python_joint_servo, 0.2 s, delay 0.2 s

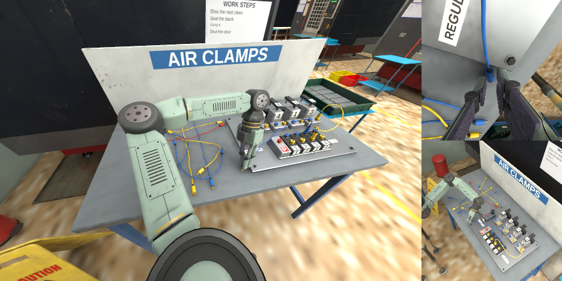R joints -31 104 88 106 56 99 -19, 575 -166 36, -37 9 -92, -79 -55 26, 15. Torso joints 610. Base. Head -4 44. Camera 236 -5 494, 72 -5 -69, -7 -100 0
arm.servo_j([-0.543, 1.814, 1.539, 1.854, 0.978, 1.722, -0.333])
arm.gripper.move(0.015)
torso.move(0.610)
base.move(0.000, 0.000, 0.000)
head.move(-0.069, 0.766)

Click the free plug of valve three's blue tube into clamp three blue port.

arm.servo_j([-0.537, 1.813, 1.555, 1.859, 0.996, 1.718, -0.344])
arm.gripper.move(0.000)
torso.move(0.609)
base.move(0.000, 0.000, 0.001)
